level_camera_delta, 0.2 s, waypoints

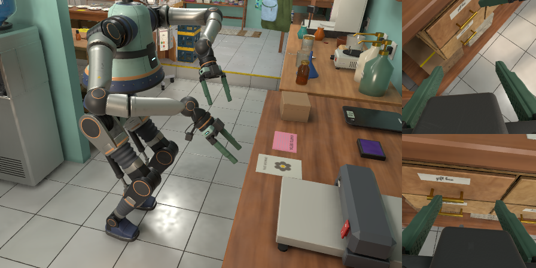R 142 604 954, 73 66 -19, -25 0 -97, 80. L 93 516 1202, 31 76 -56, -87 -1 -49, 80. Camera 746, 2 49 87, 100 -4 0

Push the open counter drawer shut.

R487490504500500500500 L500500500
